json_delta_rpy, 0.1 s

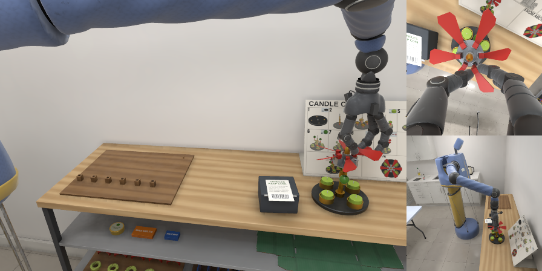R 825 -747 214, -1 -4 -100, 56 -83 3, 24, tips 0 -12 176, 15 15 177, -15 54 178. Base. Camera -92 -703 638, 80 43 -41, 45 -89 -5

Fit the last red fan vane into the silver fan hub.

{"arm": {"position": {"x": 0.6, "y": -1.1, "z": -3.9}, "rotation": {"roll": 0.0, "pitch": -0.5, "yaw": 0.5}, "grip": 0.14}}
